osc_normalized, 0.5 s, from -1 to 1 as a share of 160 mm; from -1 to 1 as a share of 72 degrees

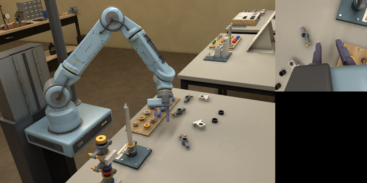R 525 137 91, 28 -60 -75, -90 -43 1, 36. Base. Camera 911 -698 666, -47 77 -43, 87 49 -9

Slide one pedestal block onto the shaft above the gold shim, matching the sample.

[0.314, 0.604, -0.107, 0.011, 0.008, 0.258, -0.01, 0.000, 0.000, 0.000]
